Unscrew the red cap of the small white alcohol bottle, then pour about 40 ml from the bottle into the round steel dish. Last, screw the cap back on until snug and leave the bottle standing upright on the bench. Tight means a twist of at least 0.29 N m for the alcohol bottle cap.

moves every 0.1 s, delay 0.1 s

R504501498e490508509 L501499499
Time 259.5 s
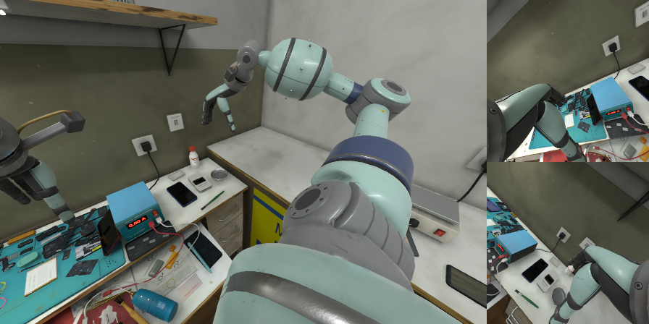C534 R476549381499600499415500553096t515488623i521606624m504606625r487607622e577524347 L409559305500600501586500448096t515512623i521394624m504394625r487393622e398505214

R504497497501499500500e489504509 L501497499
R504492497e489501510 L501491499e498498503
R504485498e489494510 L502483499e498490503
R504479498e488490511 L502477499e499485503
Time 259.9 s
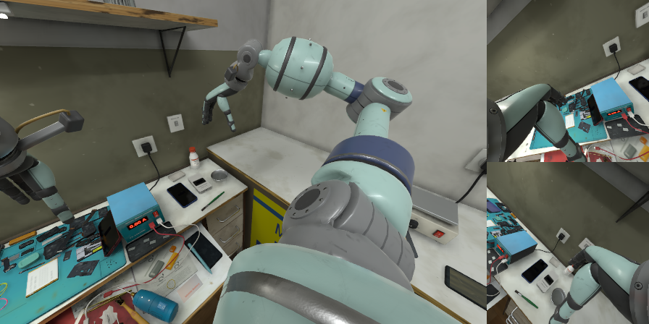C534 R476548380499600499415499552096t515488623i521606624m504606625r487607622e577524347 L409559305501600501586500448096t515512623i521394624m504394625r487393622e399506214

R505475498e487490512 L502473499e499483502
R505476497e487490512 L502475499e499484502
R505480498e489489510 L501478499e498485503
R504481498e489487509 L501479499e498486503
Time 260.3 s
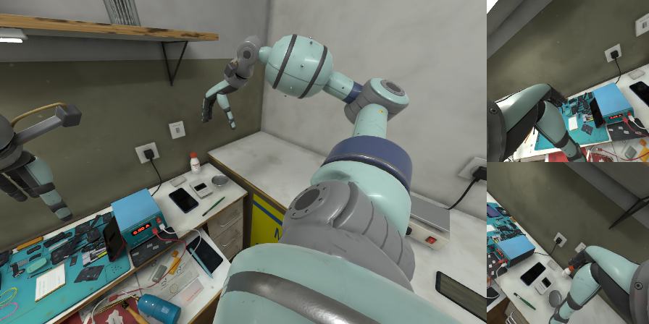C534 R476546380499600499415499552096t515488623i521606624m504606625r487607622e576525348 L409557305501600501586500448096t515512623i521394624m504394625r487393622e399505214

R505482498e489487509 L501480499e498487503
R505483497e490489509 L502481499e498488503
R505482497e490488509 L502481499e497488503
R505483498e490486509 L502482499e497487503
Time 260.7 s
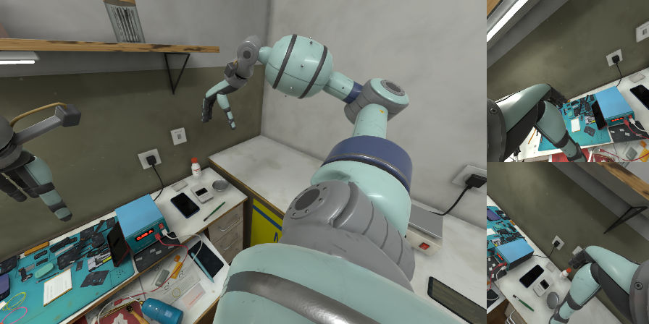C534 R476546380499600499415499552096t515488623i521606624m504606625r487607622e576525347 L409557305501600501586500448096t515512623i521394624m504394625r487393622e399505214

R505487498e492485507 L501486499e497488504
Re491495508 L501493499
hold
hold
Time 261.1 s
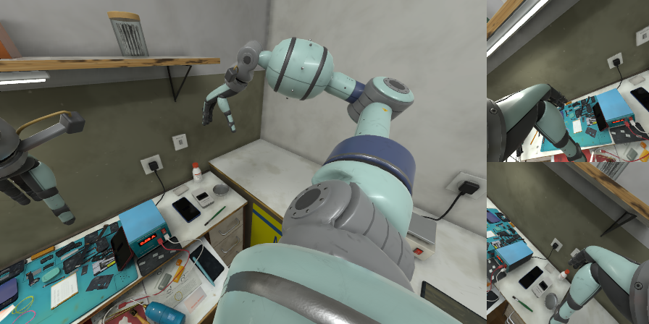C534 R476549380499600499415499552096t515488623i521606624m504606625r487607622e578523346 L409559305500600501586500448096t515512623i521394624m504394625r487393622e399505214

hold
hold
hold
R505501499
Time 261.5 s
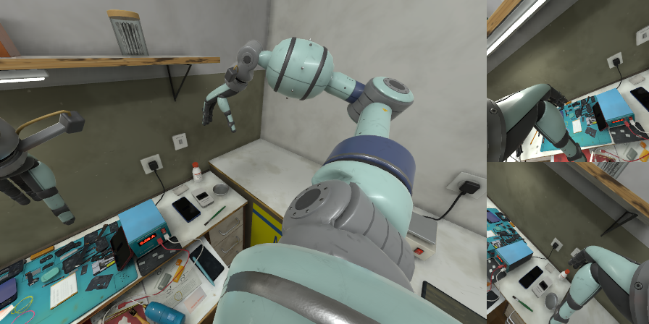C534 R476549380499600499415499552096t515488623i521606624m504606625r487607622e578523346 L409559305501600501586500448096t515512623i521394624m504394625r487393622e399505214

R504504502501500500500 L502499499
R504509507502500499500e485518515
R503514513504501498500e481523518
R502519519505501498500e480528519
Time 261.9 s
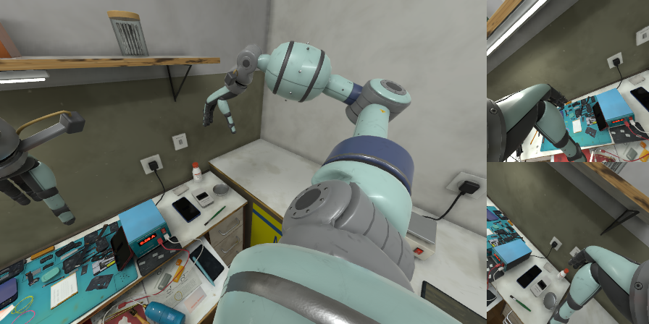C534 R476551383500600501415499553096t515488623i521606624m504606625r487607622e577524347 L409559305501600501586500448096t515512623i521394624m504394625r487393622e399505214

R501525522505501497500e479534520
R500530525506502496500e476540522
R500535527507502495500e473545522
R498539528509501494500
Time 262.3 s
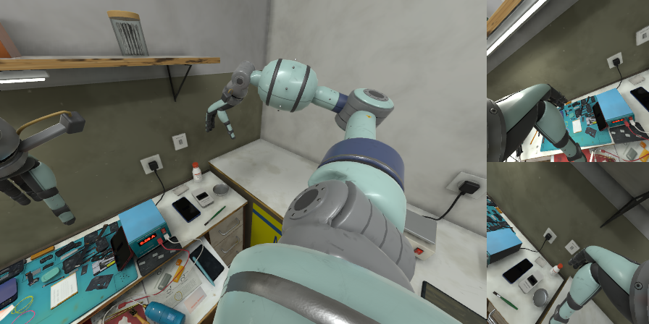C534 R475562394505600508417499556096t515488623i521606624m504606625r487607622e574529351 L409559305501600501586500448096t515512623i521394624m504394625r487393622e399505214

R496544528509501493500
R493546528510501492500e464559519
R490548525511500491500e460556516
R486548521513498489500e457554513
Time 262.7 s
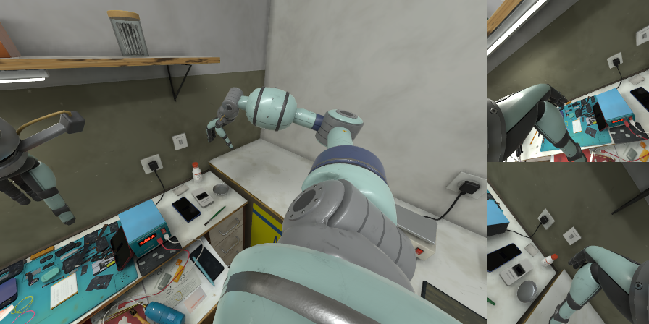C534 R471581408516596521418501557096t515488623i521606624m504606625r487607622e566543356 L409559305501600501586500448096t515512623i521394624m504394625r487393622e399505214

R484547516513497488500e455550510
R481546512514495487500e454546507
R477543509515494487500e453543504
R473539505516493486500e452539501
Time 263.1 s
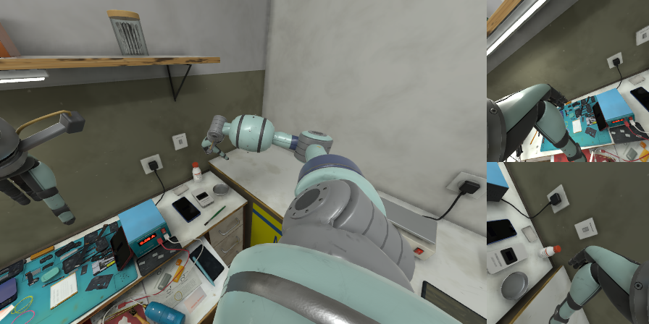C534 R464601416531586539416506554096t515488623i521606624m504606625r487607622e553559359 L409559305501600501586500448096t515512623i521394624m504394625r487393622e399505214

R470534500517492486500
R468528495517491487500
R467523492517490488500
R467518489517489489500
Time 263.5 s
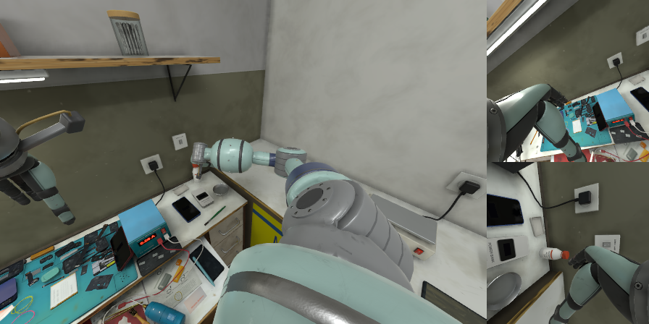C534 R452615417541567562412511546096t515488623i521606624m504606625r487607622e538572359 L409559305501600501586500448096t515512623i521394624m504394625r487393622e399505214

R466513487516489490500
R468509486515490491500
R470506484515491492500
R473503484513491494500
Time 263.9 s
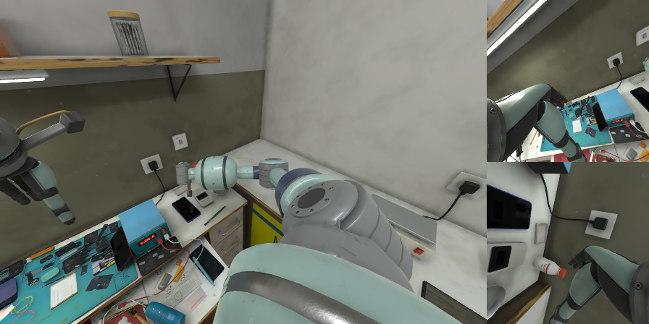C534 R437620413539544581408515536096t515488623i521606624m504606625r487607622e525581356 L409559305501600501586500448096t515512623i521394624m504394625r487393622e399505214

R477501485511492495500
R482499488509494496500e473506493
R486499490507496497500
R492498493504497498500
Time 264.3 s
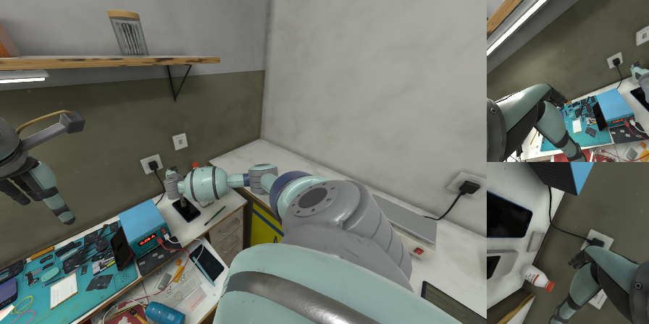C534 R427620407533528590406517529096t515488623i521606624m504606625r487607622e517584353 L409559305501600501586500448096t515512623i521394624m504394625r487393622e399505214

R497500495
R500499499
hold
hold
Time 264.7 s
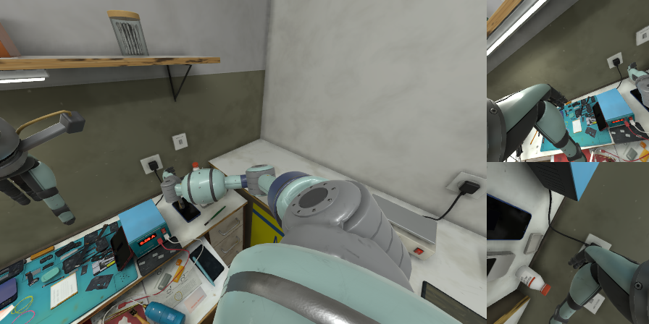C534 R425620406531526591405518527096t515488623i521606624m504606625r487607622e515585352 L409559305501600501586500448096t515512623i521394624m504394625r487393622e399505214

R502499499
hold
hold
R503498498
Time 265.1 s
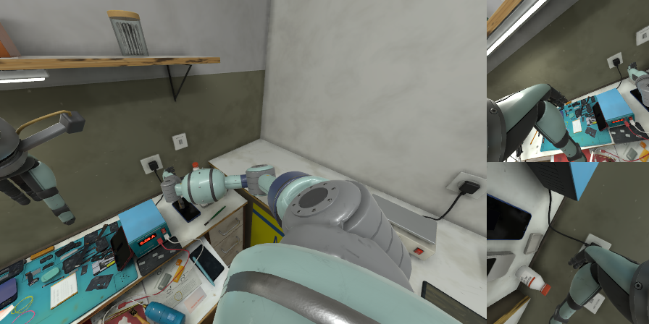C534 R425620406531526591405518527096t515488623i521606624m504606625r487607622e515585352 L409559305501600501586500448096t515512623i521394624m504394625r487393622e399505214

R504498498
hold
hold
hold
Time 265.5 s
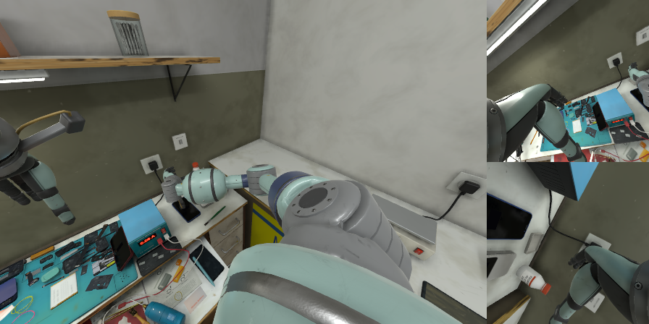C534 R425620406531526591405518527096t515488623i521606624m504606625r487607622e516585353 L409559305501600501586500448096t515512623i521394624m504394625r487393622e399505214

R500503502t500502501i500498501m500497500r500497500
R500508506501500500500t500506501i500494501m500494500r500494500
R499516512t500509501i500491501m500491500r500491500
R498524518t500510501i500490500m500490500r500490500
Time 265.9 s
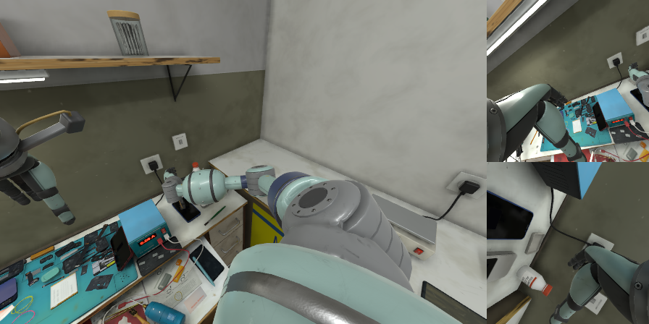C534 R425622408531525592405518527094t515492624i521601625m504602625r488602622e515585352 L409559305501600501586500448096t515512623i521394624m504394625r487393622e399505214

R497530522t500506500i500495500m500490500r500495500
R497532523t500505500i500495500m500495500r500495500
R499531523500500501500t500502500i500499500m499500500r500496500
R501529522t500509501i500493501m500498500
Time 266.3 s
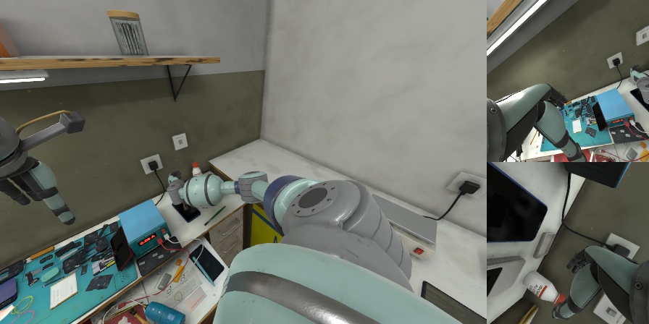C534 R423634417532525591406518528077t515500624i521593625m504592625r488595622e509589349 L409559305501600501586500448096t515512623i521394624m504394625r487393622e399505214

R504524518500501500500t500501500i500499500m500498500r500499500
R505519513t500505500i500498500r500499500
R505512508t500513500i500493500m500496500
R504506504t500499500i500501500m500499500
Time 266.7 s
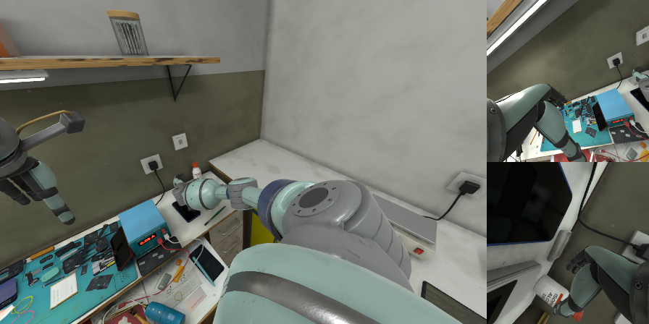C534 R424647426533525591406518529069t515506625i521589626m504590625r488591622e501592344 L409559305501600501586500448096t515512623i521394624m504394625r487393622e399505214

R504502501i500502500
Rm500502500
hold
hold
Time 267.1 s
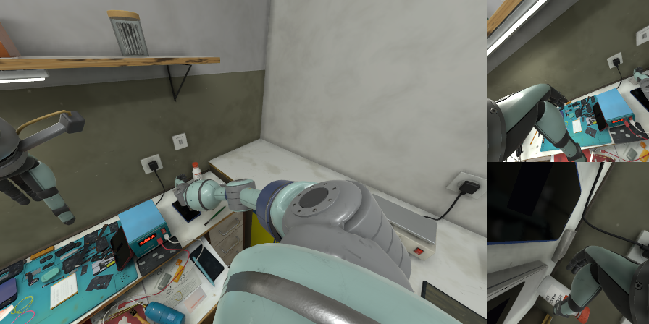C534 R424648427533525591406518529070t515504625i521590626m504590625r488591622e499592343 L409559305501600501586500448096t515512623i521394624m504394625r487393622e399505214

hold
hold
R502497498
R501497498
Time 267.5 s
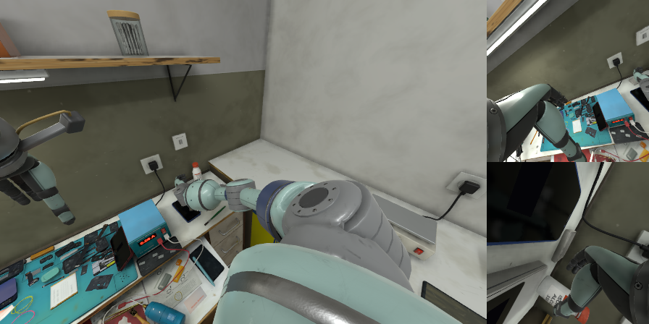C534 R424648427533525591406518529071t515504625i521590626m504590625r488591622e499592343 L409559305501600501586500448096t515512623i521394624m504394625r487393622e399505214

hold
hold
hold
R505498500501499501500m500498500r500498500
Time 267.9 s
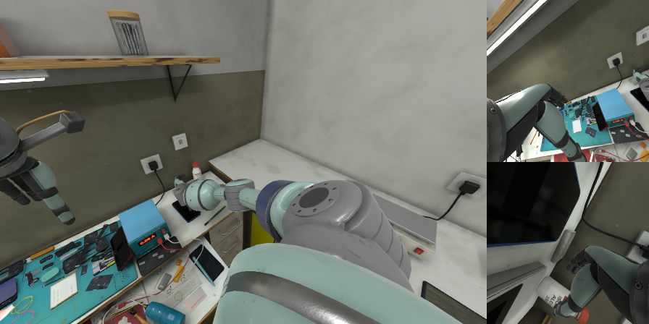C534 R424648427533525591406518529071t515504625i521590626m504590625r488591622e499592343 L409559305501600501586500448096t515512623i521394624m504394625r487393622e399505214

R507498503501498501500t500503500i500497500m500495500r500495500
R510499507500496502500
R512499512500493502500i500497500m500495500r500495500
R514499516500492502500t500503500i500497500
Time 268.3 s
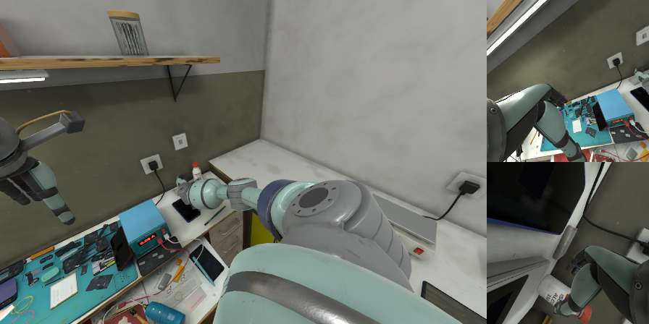C534 R425649430528525593404515525065t515506625i521587626m504586625r488586622e501592344 L409559305501600501586500448096t515512623i521394624m504394625r487393622e399505214

R512499516500493502500i500497500
R510497514500494502500t500503500
R507496509500495501500t500506500i500497500m500498500
R506496506500497500500t500499500i500500499m500501500
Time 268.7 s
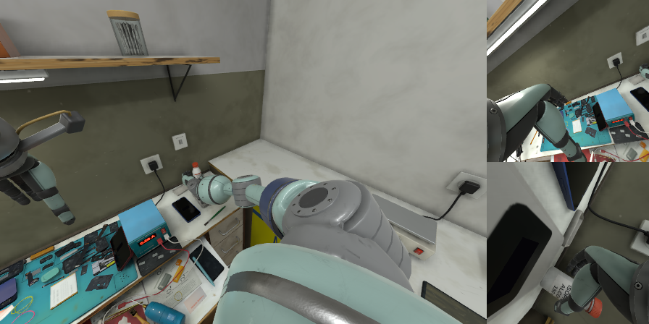C534 R428649438518525595402513515060t515509625i521584626m504584625r488584622e504591346 L409559305501600501586500448096t515512623i521394624m504394625r487393622e399505214

R505496502t500501500i500499500m500499500
R504495498500499500500t500499500i500501500m500501500
hold
hold
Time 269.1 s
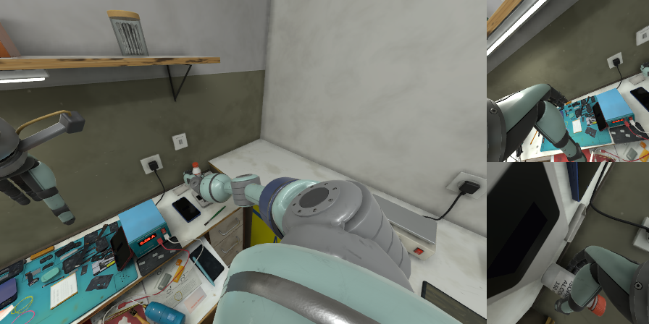C534 R429649440516525595402513513058t515510625i521584626m504583625r488584622e503590346 L409559305501600501586500448096t515512623i521394624m504394625r487393622e399505214

hold
hold
R502496496500500498500i500498500m500498500r500498500
R501496496500500496500t500503500i500495500m500495500r500495500
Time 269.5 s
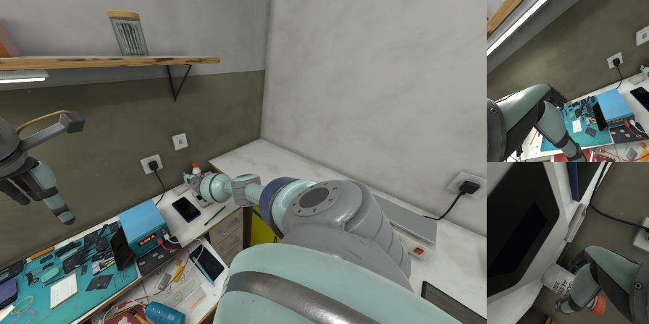C534 R429649440516525595402514513058t515510625i521584626m504584625r488584622e504590346 L409559305501600501586500448096t515512623i521394624m504394625r487393622e399505214

Rm500495500
Rt500503500i500495500m500495500r500495500
R504495496t500504500i500495500m500495500r500495500
Rt500504500i500495500m500495500r500495500
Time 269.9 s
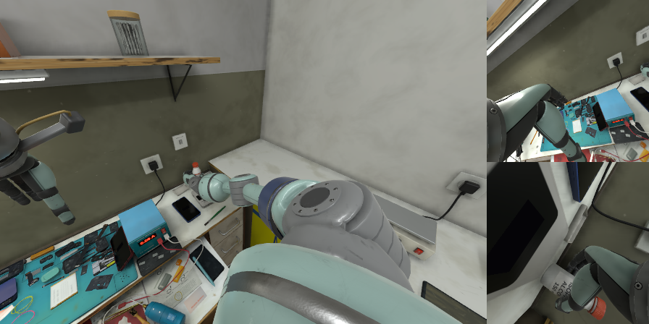C534 R428649440517525595402517512050t515513625i521578626m504578625r488578622e502590346 L409559305501600501586500448096t515512623i521394624m504394625r487393622e399505214

Rt500504500i500495500m500495500r500495500
Rt500500499i500499500m500495500r500495500
Rm500495500r500495500
Rt500505499i500496499m500499499r500495500
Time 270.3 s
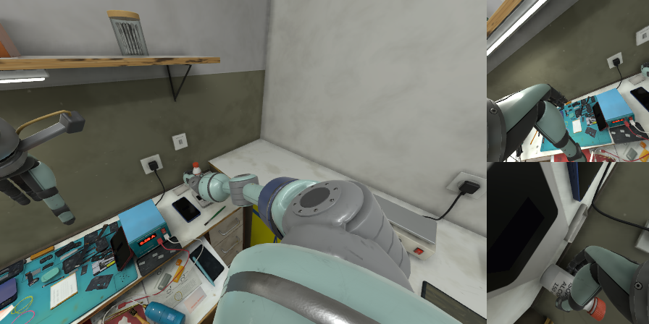C534 R428649440517525595402517513045t516514625i521575626m504572626r488572622e502589346 L409559305501600501586500448096t515512623i521394624m504394625r487393622e399505214

R504495495t500518497i500490498m500497498
Rt501528495i500485497m500495498
Rt502530493i500484496m500492498r500495499
Rt502529493i499482496m500491498
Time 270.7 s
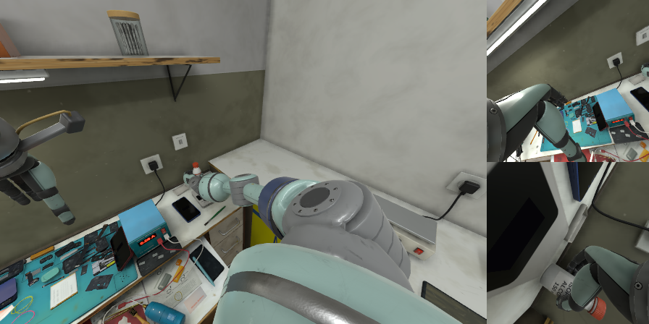C534 R428649440517525595402517513041t516517624i521574625m504572625r488569622e502589346 L409559305501600501586500448096t515512623i521394624m504394625r487393622e399505214

Rr500494498
Rt501529493
hold
R504495495
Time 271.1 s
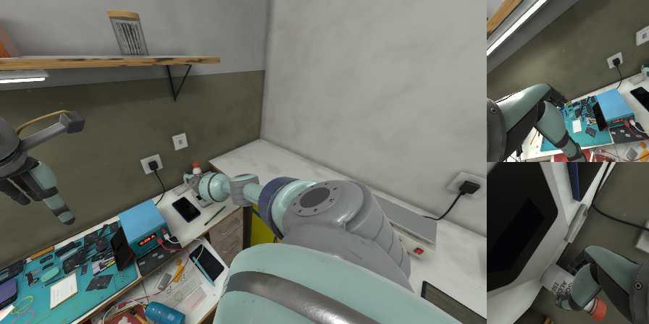C534 R428649440517525595402517513041t516516624i520574625m503571625r487568621e502589346 L409559305501600501586500448096t515512623i521394624m504394625r487393622e399505214

hold
hold
hold
hold
